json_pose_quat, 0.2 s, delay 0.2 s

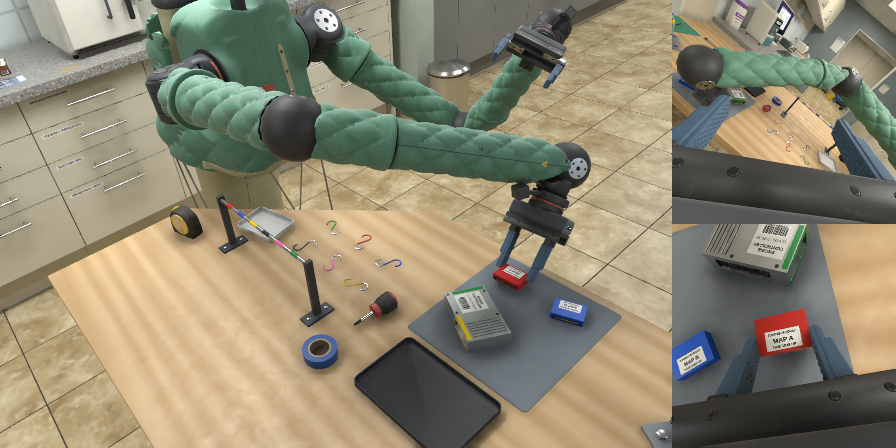R 941 -121 30, -4 -65 -76, -99 10 -4, 54. L 772 169 288, 18 -98 -7, -90 -20 39, 110. Camera 1287 -877 749, -60 54 -59, 73 68 -11
{"right": {"position": [0.941, -0.121, 0.030], "rotation": [0.247, 0.625, -0.699, 0.246], "gripper": 0.054}, "left": {"position": [0.772, 0.169, 0.288], "rotation": [0.532, 0.645, -0.345, 0.426], "gripper": 0.110}}

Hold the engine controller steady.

{"right": {"position": [0.952, -0.123, 0.046], "rotation": [0.187, 0.692, -0.610, 0.338], "gripper": 0.041}, "left": {"position": [0.772, 0.168, 0.288], "rotation": [0.531, 0.645, -0.346, 0.427]}}
